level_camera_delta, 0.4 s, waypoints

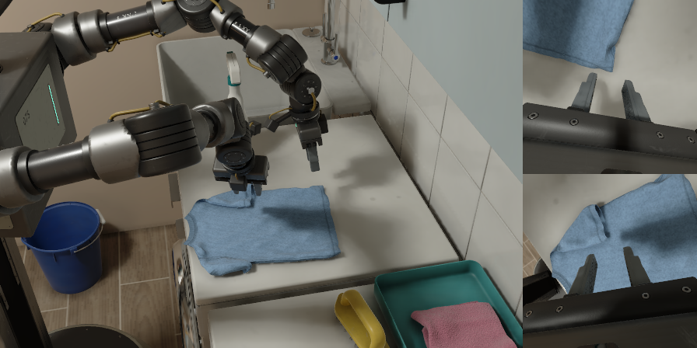R -55 900 1128, 9 91 41, 98 -2 -19, 40. L 99 906 1238, 16 99 -3, -11 5 99, 38. Base. Camera 995, -2 61 80, 100 3 0

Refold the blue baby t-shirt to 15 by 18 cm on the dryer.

R500534552500486498499 L507538500500504501500 B500500500
